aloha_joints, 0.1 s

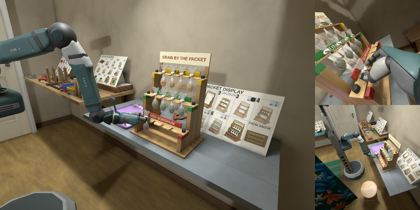R joints 52 62 108 -69 83, 485 -493 117, 95 -25 -21, -26 -97 -1, 19, tips 15 23 124, 16 71 125, 6 44 66. Torso joints 599. Base. Camera -150 -893 446, 84 43 -33, 47 -88 4
[0.913, 1.074, 1.883, -1.205, 1.451, 0.20, 0.015, 0.023, 0.124, 0.016, 0.071, 0.125, 0.006, 0.044, 0.066, 0.599, 0.000, 0.000, 0.000]

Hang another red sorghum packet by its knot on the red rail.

[0.914, 1.074, 1.883, -1.204, 1.451, 0.21, 0.015, 0.023, 0.124, 0.016, 0.071, 0.125, 0.006, 0.044, 0.072, 0.599, 0.000, 0.000, 0.000]
